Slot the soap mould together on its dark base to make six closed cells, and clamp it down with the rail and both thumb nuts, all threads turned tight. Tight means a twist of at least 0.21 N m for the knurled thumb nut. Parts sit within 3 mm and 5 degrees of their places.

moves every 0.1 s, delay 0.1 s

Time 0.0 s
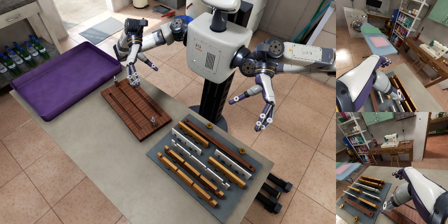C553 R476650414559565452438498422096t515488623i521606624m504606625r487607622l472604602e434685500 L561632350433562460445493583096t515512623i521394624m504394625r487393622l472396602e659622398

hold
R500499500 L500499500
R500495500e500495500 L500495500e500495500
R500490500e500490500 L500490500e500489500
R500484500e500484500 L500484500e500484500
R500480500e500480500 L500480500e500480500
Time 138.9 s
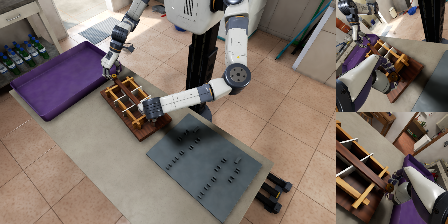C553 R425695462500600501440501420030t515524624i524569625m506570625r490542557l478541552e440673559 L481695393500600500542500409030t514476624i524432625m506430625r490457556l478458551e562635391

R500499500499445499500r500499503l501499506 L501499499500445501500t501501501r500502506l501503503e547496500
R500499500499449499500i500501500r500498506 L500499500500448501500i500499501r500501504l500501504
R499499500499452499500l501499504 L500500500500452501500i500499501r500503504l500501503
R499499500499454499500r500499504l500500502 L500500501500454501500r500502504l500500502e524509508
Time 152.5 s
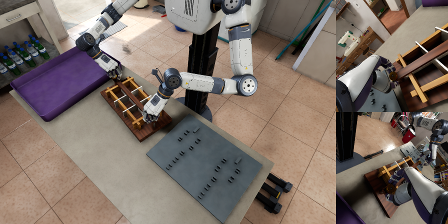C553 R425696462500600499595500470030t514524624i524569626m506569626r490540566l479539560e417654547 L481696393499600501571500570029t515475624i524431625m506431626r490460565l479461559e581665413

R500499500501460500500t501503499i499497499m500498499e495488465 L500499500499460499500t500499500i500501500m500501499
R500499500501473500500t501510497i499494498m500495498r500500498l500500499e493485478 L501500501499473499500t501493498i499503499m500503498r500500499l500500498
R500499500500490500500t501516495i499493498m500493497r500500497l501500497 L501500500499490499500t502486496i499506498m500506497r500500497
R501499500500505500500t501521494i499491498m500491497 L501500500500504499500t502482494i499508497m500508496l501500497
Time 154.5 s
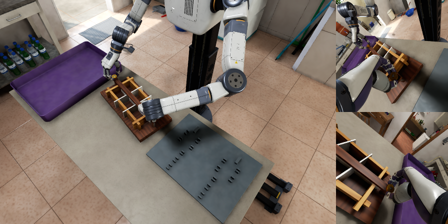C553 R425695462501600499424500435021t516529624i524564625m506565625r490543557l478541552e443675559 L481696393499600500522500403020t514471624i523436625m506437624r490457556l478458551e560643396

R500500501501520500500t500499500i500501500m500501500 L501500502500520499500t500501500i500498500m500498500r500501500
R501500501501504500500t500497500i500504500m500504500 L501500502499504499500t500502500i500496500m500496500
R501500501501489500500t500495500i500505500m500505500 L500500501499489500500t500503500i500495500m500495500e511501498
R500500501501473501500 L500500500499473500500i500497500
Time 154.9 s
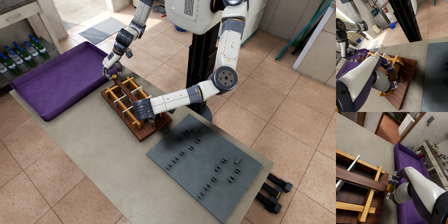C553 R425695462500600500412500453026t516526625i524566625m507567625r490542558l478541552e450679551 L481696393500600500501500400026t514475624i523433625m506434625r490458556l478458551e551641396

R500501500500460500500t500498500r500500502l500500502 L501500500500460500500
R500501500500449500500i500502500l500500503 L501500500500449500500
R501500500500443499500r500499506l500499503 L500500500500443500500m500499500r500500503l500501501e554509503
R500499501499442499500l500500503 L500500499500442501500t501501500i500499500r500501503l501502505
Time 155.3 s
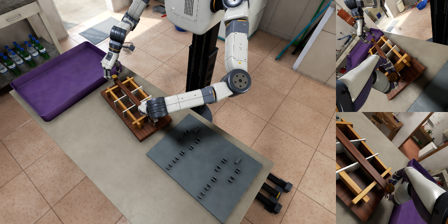C553 R425696462499600501452501412032t516523625i524570625m507570626r490542560l478541554e440672561 L481696393500600500555499416030t514476624i523431625m506431625r490458556l478458551e565644396

R499499500499444499500r500499505 L500499499501444501500r500501507l500501504
R499499500499444499500r500500502l501500502e469471496 L500499500501444501500r500500505l500501503e537517516
R499499499499443499500r500500502 L499499501500443501500r500501503l500500502e524536530
R499499499499440499500 L499500501499441501500r500500502e510551543
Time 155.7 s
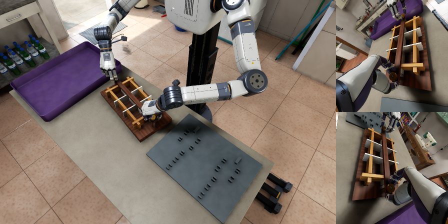C553 R425696462499600501526501403032t516523625i524570625m507570626r490540565l478540557e424658566 L481696393501600501597499477031t515477624i523430625m506430625r490459562l478460555e582648399

R499499500500439499500l500500501 L500500499499439501500r500500502l500500502e498549543
R500499499500438499500 L500500498499438500500r500500502
R500499499500439499500t499505500i500496500m500496500l500499502 L500499498499438500500t500497500i500502500m500503500r500501502l501501503
R501499499500444499500t499506500i500495500m500494500 L500499499499443500500t500496500i500503500m500504500
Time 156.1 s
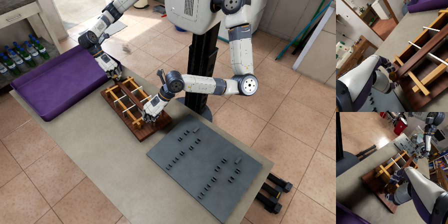C553 R424696462499600500589501454032t516523625i524570625m507570626r490540566l478540558e417654552 L481696393500600501583499556031t515477624i523430625m506430625r490459565l478460558e583666414

R501499499500450499500t500506500i500495500l501499501 L500499499499449500500t500496500r500500501
R501499500501461499500t500503499i500499500m500498499 L500499500499461499500t500496500i500503500m500504500
R501499499501474499500t500510497i499497499m500497498r500500498l501500498e495488477 L500499500499474499500i500503500m500499500
R501500499501491500500t500516495i499494498m499494497r500500497 L501500500499491499500t501495499i500501500m500503499l500500499
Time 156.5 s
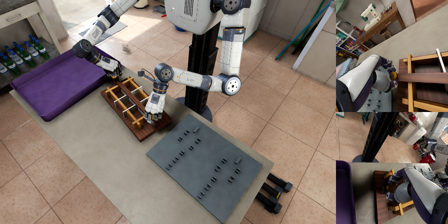C553 R424696462500600500599500513023t516527625i524565625m507565625r490540566l479539559e415651535 L480696393499600501534500594023t515472624i524434625m506433625r490460566l479461560e569675425

R501499500500506500500t499517495i499494498m499493497l501500497 L501500500500506500500t502485495i499506498m500508497r500500497l500500498
R502499500500522500500t499517495i499493498m499492497r500500497 L502500500500523500500t502479493i499508497m500511496l501500497
R502499499500536500500t499517494m500492497r500500497l501500498 L501500500500536500500t501484495i499507498m500509497r500500497
R502499499500548500500t500518494m500491497l500500498 L501500500500548500500t500483495i499508498m499510497r500500497l501499497
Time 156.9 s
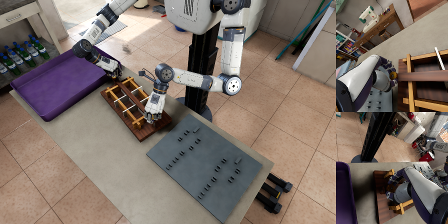C553 R424696462500600500600500499020t515529624i523563624m506565625r490540562l479539556e414649536 L481696393500600500548500588019t516469623i524435624m506434625r490460563l479461557e570675425

R501499499499556500500t501517495r500500497l500500498 L500500500500556500500t500481494i499510498m499512496r500500497
R500499499499559500500m500492497l500500498 L501500500500559501500t500479492i499510497r500500497l500500498
R500499499499559500500t501516496i499495499r500501497l500501498 L500500500500559501500t500480493r500500497l500500498
R500500499500557500500t500515496i499496499m500493498l500501498e513505541 L500500500501558501500t500483494i499507498m500510496l500500498
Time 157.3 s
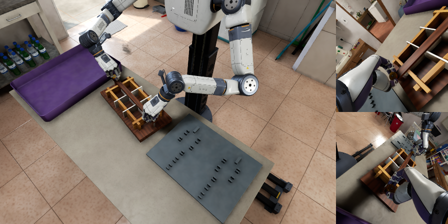C553 R425696462500600500579501439019t515530624i523563624m506565625r490540560l479539554e416652554 L481696393501600500591500541018t516469624i524436625m505435625r491460561l479460555e583665414

R500500499499558500500t500513496r500501498l500501498e525519531 L499500500501559501500t499485495i499506498r500499497l500499498e493460465
R500500499499558500500t500512497i499497499m500494498r500501498e535532519 L500500500501558501500t499487496i499505499m501509497l500499498e481464468
R499500499499559500500t500510497m499495498l500501499 L500500499500558500500t500487496i499503499m501508497
R498500500500558500500t501509498i500498500r500501499e539538493 L499500500500558500500t500488496m500507497r499499499l500499499
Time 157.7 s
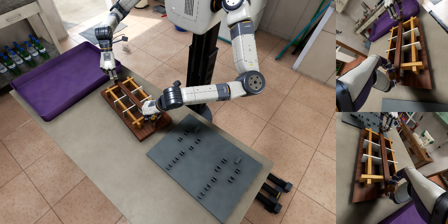C553 R425696462500600500503500400020t515529624i523563625m507565625r490541557l478541551e425658566 L481696393500600500590500455019t515469624i524436625m506434625r491459557l479460552e581651401

R498500500500560500500t501508498r499502499 L499500500501560500500
R498500500501558500500 L499500501501557500500t499488497m500507498r499499499l500499499
R498500500501554501500t500508498 L499499501500553500500t499485496i499505499m500508498r500498499
R499500501501542501500t500504499i500499499m500497499 L499499502500542500500t500492498i500502500m500504499r500499500
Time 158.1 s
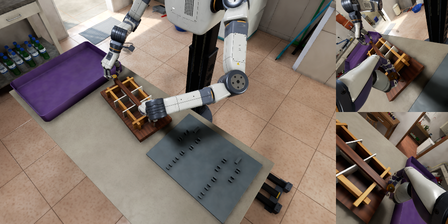C553 R425696462501600499438500422020t515529624i524564625m506565625r490543556l478541551e441674560 L481696393500600500540500408019t515470624i523437624m506435625r490458556l478459551e563646397

R499500501500529501500t500501500i500501500m500501500r501499500 L499500502500529500500t500499500i500499500m500500499r500501501l500501501
R499500501501516501500t500498500i500502500m500503500 L499500502500517500500t500502500i500497500m500497500
Rt500496500i500504500m500505500 Lt499503500i500496500m500496500r500501500
R500500501t500496500i500505500 Li500497500
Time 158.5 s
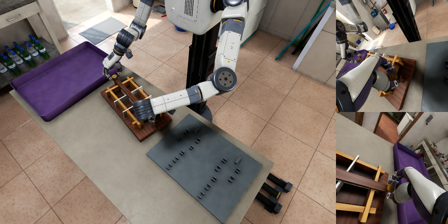C553 R425696462500600499410500456023t515528625i524565625m506566625r490542556l478541551e451680550 L481696393499600501497501400022t517472624i523436625m506434625r490459557l478459551e551643397

R500500500500500500500m500502500 L499500500499500499500t499500499i500499500
Rt500498500r500499502l500499501
R500500500500499500500r500499506l501498505 L500500500499499500500t499499499
R500500500500494500500r499499505l500499504 L500500500500494500500
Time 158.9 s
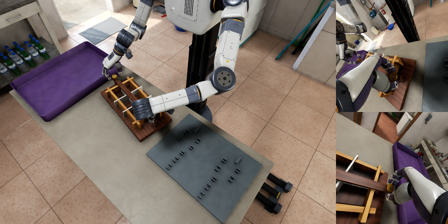C553 R425696462500600500409500458031t515524625i524570625m506570625r491541557l478541552e451680549 L481696393500600500495500400027t516474624i523433625m506431625r490459557l478459552e550643397

R500500500500486500500l500499503 L500500500500487500500
R500500500500474500500r500500502l500500502 L500500500500474500500t499499500e525506498
R500500501500461500500r500500502 L501501500500461500500
R500500501500450500500r500500502l501500502 L501500500500450500500
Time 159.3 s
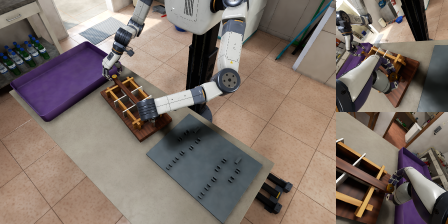C553 R424696462500600500423500437032t515524624i524570625m506570625r490541562l478540556e447678554 L481696393500600500520500402027t515474623i523433625m506431625r490459557l478459552e555644397

R500500501500443499500r500500502 L501500500500443500500
R500499500499441499500r500500502l500500502 L500500500500441501500t501500500
R500499500499442499500r500500502l500500502 L500500500500441501500
R499499500499442499500 L500499501501442501500t501501500i500499500m500499500r500501502l501501502e538518518
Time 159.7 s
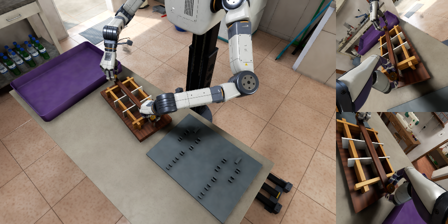C553 R425696462499600501488501401032t515524624i524570625m506570625r490541565l478539558e432665566 L481696393501600500582499442027t515474623i523433625m506431625r490459557l478459552e574649398

R498499500499442499500 L499499501500442501500t500502501i500498501r500501506l501501505e524536533
R498499499499442499500 L500500501500441501500i500497501m501499500e511542539
R499499499500441499500 L500500500499441501500
R500500499500441499500 L500500499499441500500t500501500r500500502l500500502
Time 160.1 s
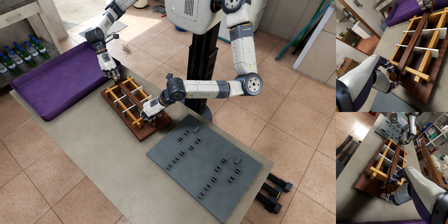C553 R424696462499600500561501421032t515524624i524570625m506570625r490541566l478539559e420655561 L481696393500600501598500517031t515476624i523431625m506430625r490460562l479460556e584660409

R501500499500440499500t500503500i500498500m500498500 L499500499499440500500t500497500i500503500m500502500r500500504l500501503
R501499499500443499500t500505500i500495500m500495500 L499500499500442500500t500495500i500506500m500505500
R500499500501448499500t500505500 L499499499499448500500
R500499500501460500500t500501500i500498500m500498500 L500500500499460499500t500499500i500501500m499500500
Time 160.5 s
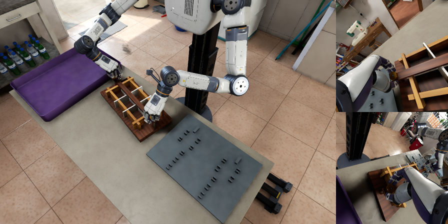C553 R425696462500600499599500488026t515526625i524567625m506567625r490541566l478539559e416652542 L481696393499600501557500582024t515473624i524434626m506433625r490460566l478461559e576672421

R501499500501473500500t500510498i499497499m500498499r500500499l501500499e495489477 L501500501499473499500t500493498i500503499m500503499r500500499l501499499
R501499500501490500500t501518494i499494498m500494497r500500497l501500497 L501500501499490499500t501486496i499507498m500506498r500500497l501499497
R500499500500504500500t501515496m500495498 L501500500500504500500t502483495i499509497m500507497
R501500500500521500500t501512496i499496499r500500497l501500497 L501499500500521500500t502489497i499507498m500504498r500500497l501500497
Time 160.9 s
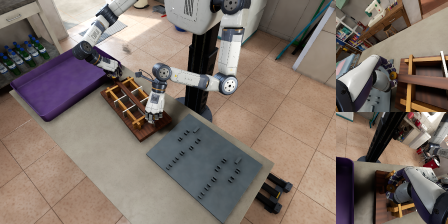C553 R424696462500600500598500518021t516529624i524564625m506565625r490541564l479539558e414649532 L481696393499600500530500595021t515470624i524434626m506434625r490460565l479461558e566676427

R502499500500535500500t501512496m500495498r500500497l500500498 L501499500500535500500t502488497i499508498m500505499r500500497l500500498
R502499500500547500500l500500498 L501499500499547500500m500505499l500500498
R501499500500555500500t501514496i499495499r500500497l500500498 L500499500500555500500t501486496i499510497m500506498r500500497l500500498
R501499500499559500500t501517495i499494498m500494498l500501498 L500500501500559501500t501485495l500499498
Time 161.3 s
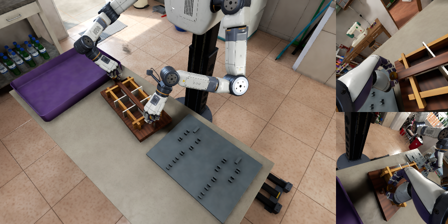C553 R424696462500600501595500468020t515529624i523564625m506565624r490541561l479540555e415651543 L481696393500600500573500569020t516470624i524435625m506435625r490460561l479460555e576672421

R500499500499559500500t502520493i499492497m500492497r500501497l500501498 L500500501501560501500t501486496r500499497l500499498
R500499500499558500500l500501498e514505543 L500499501501559501500t501487496i498508498m500505498l500499498
R501499499499557500500t503521494i499491498m500490497r500501498l500501498e526521531 L500499500501557501500r500499498
R501499500499558500500e534531520 L500499500500558501500t502488497l500499499
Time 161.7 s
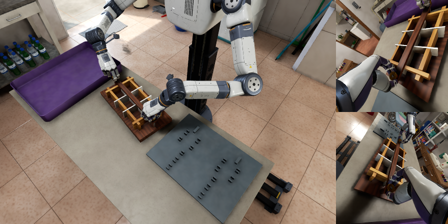C553 R425696462500600501543501410019t515530623i524564624m506565624r490541557l478541552e418652562 L481696393501600500600499495020t514470624i524435625m506435625r490459558l478459552e584659408

R500499500499560501500t502521493r499501499l500501499 L500499501500560501500i499508498r499499499l500499499
R500500500500561501500t502518494i498492498m500492497 L500499501500561501500m500505498
R500500499500561501500t502514496i499494498m500493498r500501499e544541480 L500499501501561500500t502488497i499507498r500499499
R499499500500559500500t501511497i499495499m500495498r500501499 L500499501500558500500t502489497i499506498m500504499r500499499
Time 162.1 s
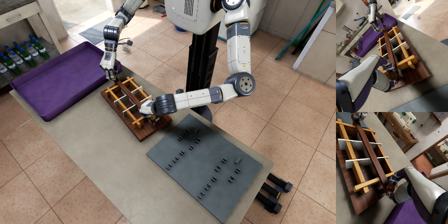C553 R425696462500600500464500407019t515530624i524564625m506565625r490542556l478542551e432665566 L481696393499600500565500424020t515471624i524436625m506435625r490458557l478458551e572652401

R499499500500553500500t501509498i499496499m500496499 L500499502500553500500t502490498i499505499m500503499
R500499501501543501500t501505498i499498499m500498499 L500499502500542500500t501495499i500503500m500501500
R500499501501529501500t500501500i499500500m500499500r500499500 L500499502500529499500t500499500i501500500m500499500r500501500
Rt500499500i500502500m500502500 Lt499501500i500498500m500497500
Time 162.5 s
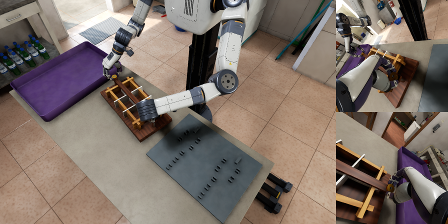C553 R425696462500600499414500448021t515529624i524565625m506565625r490543556l478542551e448678554 L481696393499600501505501400021t515472624i524436626m506436625r490458556l478458551e553646399

R500500501501499500500t500497500i500504500m500504500 L500500501499498500500t499503500i500495500m500495500
R500500501501483500500t500497500i500504500m500505500 L500500501499482500500t499503499
R500500500501468500500m500503500 L501501500500468500500m500498500
R500500500500455500500t500497500r500498502l500499503e464474535 L501500499500456500500
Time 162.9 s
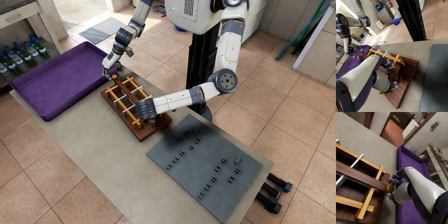C553 R425696462500600500418500442029t515526624i524569625m506570625r490542556l478542551e448679553 L480696393499600500513500401030t514476624i524431626m506431625r490459556l478458551e553646399

R500500500500446500500r500499506 L501500499500446500500
R500500501500440500500i500501500r500499505l501498506 L500500500500440500500i500499499r500500503l500501501
R500500501499439499500l500499503 L500500500500438500500m500499500r500501503l501502505
R500500501499439499500r500500502l500500503e463464504 L500500500500439501500i500499500r500501507l500501504
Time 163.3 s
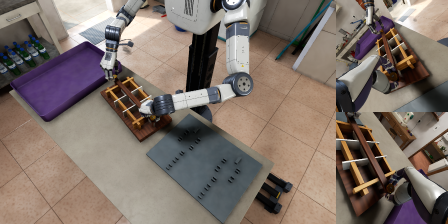C553 R425696462499600501478501402032t515523624i524570625m506570625r490540561l478540556e433666565 L481696393501600500576499435030t514476624i524431625m506431625r490459558l478459552e570653401

R499499500499441499500r500500502l500500502 L500500500500441502500t500501501l500501503e532522524
R499499499499441499500r500500502 L500500500500441502500r500500504l501502503e519529530
R499499499500441499500r500500502 L500500500500441501500r500500502l501502503
R500499500500441499500r500500502l501500501 L499500499500441500500r500500502
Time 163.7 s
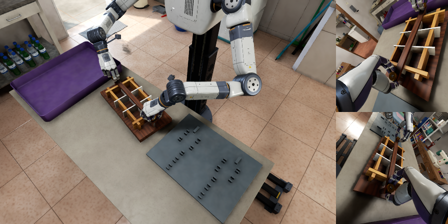C553 R425696462499600501546501411032t515523624i524570625m506570625r490540563l478540558e421655562 L481696393500600501600500499032t514477624i524430625m506430625r490460564l478461556e583660409

R500499499500440499500r500500502 L499500499499440500500r500500502
R500500499500441499500t500505500i500495500m500495500r500500502l501499501 L499500499499441500500t501494500i499505500m500504501l500499502
R500500499501446499500l500499501 L500499500499446500500
R501499500501455499500t500505500i500495500m500495500 L500499500499455500500t500494500i500505500m500505500
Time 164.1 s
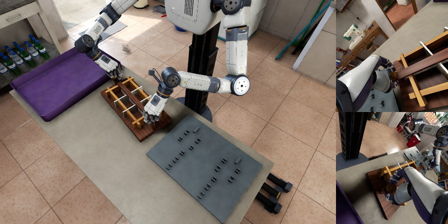C553 R424696462499600499598501480027t515526624i524568625m506568625r490540566l479539559e416652544 L481696393499600501563500577027t515474625i524432626m506432625r490460566l479461559e577672421

R501499500501467499500i500499500m500499500e496489471 L500499500499467499500t500494499m500503499
R501499500500482500500t501511497i499496499m500496498r500500498l500500498 L500500500499483499500t501488496i499506498m500505497r500500497l500500498
R501500500500497500500t501520493i499492497m500492496r500500497l501500497e496493498 L500500500499498499500t502484495i499507498m500507497l501500497
R501500500500511500500t501518494i499493498m500493497 L501500500500513500500t502488496i499506498r500500497
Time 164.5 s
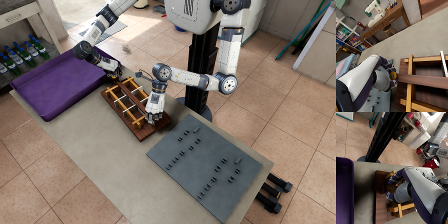C553 R424696462500600499598500519021t516529624i523564625m506565625r490540565l478539559e414649533 L480696393499600500530500595020t514470624i524435625m506434625r490460565l479461559e566677429

R501499500501524500500t500519494i499492498m500491497r500500497l501501497 L501499500500528500500t502486496i499507498m499508498r500500497l501499497
R502499499500534500500i499493498r500500497 L501499500500541500500r500500497
R501499499500541500500t501517495l501500498e505510536 L500499500500550500500m500507498r500500497l500500498
R501499499499546500500t501516495i499495498m499492497r500500497l500500498 L500499500500556500500r500500497l500500498
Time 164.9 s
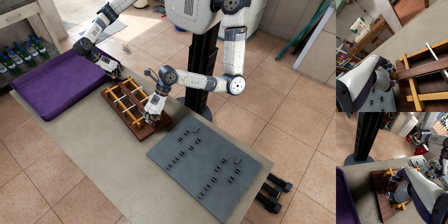C553 R424696462500600500599500484019t516530624i523562625m507564625r490540561l479540555e414649539 L481696393500600500566500575020t516470624i524436625m506435625r490460561l479460555e574674424

R500499499500548500500t501514496i499496499m499493498l500500498 L500499500500558501500t501488497m500506498l500500498
R500499499499546500500t501513496i500497499m499494498r500501497l500500498 L500499500501558501500t500488497i499506499m500505498r500499497l500499498
R500499499499542500500t502512497i500498500l500501498 L500500500501558501500t500489497i499505499l500499498
R500499499499535500500t502507499m500496499r500500499l500500499 L500499500501556501500t500490497
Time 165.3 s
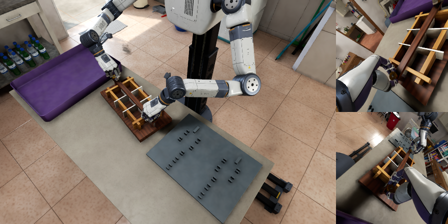C553 R425696462500600501575500434019t514529624i524562625m506565625r490540559l479540553e416652555 L481696393501600500599499516020t516470624i524436625m506435625r490460558l479460553e584662411

R499499499500525500500t502501500i499500500m500499500r500499501l500500501 L500499501501551501500t499492498m500504499r499499499l500499499e478487485
R500500500500516500500t502499500i499502500m500501500 L499499501500543501500t499495499i500503499m500502499r500499500
Rt502497500i499503500m500504500 L499499501500531501500t498499500i500501500m500501500r500500501l500500501
Rt502497500i500503500m500505500 L500499500500519500500t498501500i500498500m500498500r500501501l500501501
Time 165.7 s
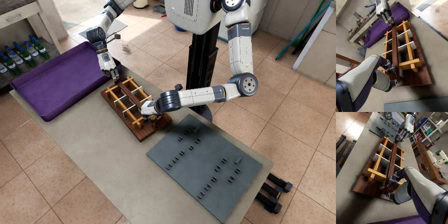C553 R425696462500600500545500411023t513527624i523565625m506565625r491540559l479540553e418652563 L481696393500600500584500445021t519471625i524435625m506435625r490459557l478459551e577656404

R500500501 Lt498503500i500496500m500496500
Rt501498500i500502500r500500502l500500502 Lt499504500i500495500m500495500
Ri500502500r500500503l500499504 L500500500500500500500m500497500
Rt500499500i500502500r500500503 Lt499502500r500500502l501500502
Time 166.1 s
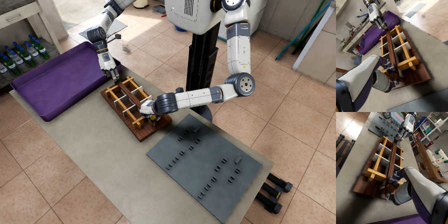C553 R425696462500600500544500410030t515524624i523568625m506570625r491540560l478540554e419652563 L481696393500600500577500436029t517475625i524431626m506431625r490460558l478459552e573654403

Ri500502500l500500504 Lr500500504l500500503
R500500500500496500500r500500502l501500502 L500500500500495500500r500501504l500501503
R500500500500491500500r500500502l501500502 L500500500500489500500t499501500m501499500r500502503l500500503
R500500500500481500500r500500502 L501500500500476500500r500500502
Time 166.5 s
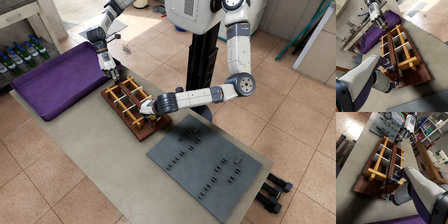C553 R425696462500600500546500411031t515524624i523570625m506570625r491540563l478539558e418652563 L481696393500600500578500437031t516476625i524430626m506430625r490460561l478460555e573655403

R500500500500472500500r500500502l500500501 L501500500500464500500r500500502l500500502
R500500501500463500500 L501500500500453500500l500500502
R501500500500457500500 L500500500500447500500r500500502
R500500500500454500500 L500500500500443501500l501500501e511521522
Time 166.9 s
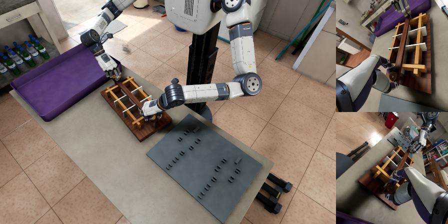C553 R425696462500600500573500432031t515524624i523570625m506570625r491540565l479539560e416651556 L481696393500600500597500477032t515477625i524430626m507429625r490461564l478460558e582657406

R500500500500453500500t500502500i500499500m500498500 L499500500500441501500t500497500i500503500m500502500r500499502l501501501
R499499500501455500500t500505500i500491500m500495500 L499499500500444501500t500494500i500506500m500505500
R500499500501459500500m500495500 L499499500500449500500
R500500500501469500500t500505500i500495500m500495500 L500500500500460499500t500494500i500506500m500505500
